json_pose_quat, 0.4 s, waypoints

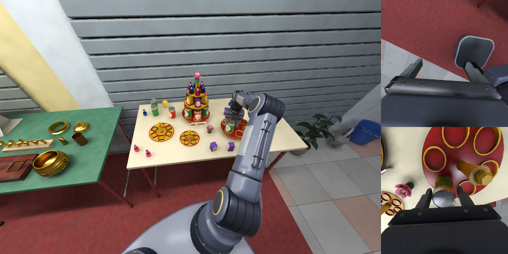R 480 -586 100, 0 0 -100, -63 -78 0, 63. L 175 439 177, 0 0 -100, 7 -100 0, 110. Base. Head -28 47. Camera 42 -38 761, 60 -32 -73, -47 -88 0
{"right": {"position": [0.480, -0.586, 0.100], "rotation": [0.002, -0.943, 0.333, -0.001], "gripper": 0.063}, "left": {"position": [0.175, 0.439, 0.177], "rotation": [0.000, 0.999, 0.035, 0.000], "gripper": 0.110}, "base": [0.000, 0.000, 0.000], "head": [-0.489, 0.819]}

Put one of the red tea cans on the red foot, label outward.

{"right": {"position": [0.482, -0.581, 0.145], "rotation": [0.002, -0.944, 0.331, -0.001]}, "left": {"rotation": [0.001, 0.999, 0.035, -0.001]}}
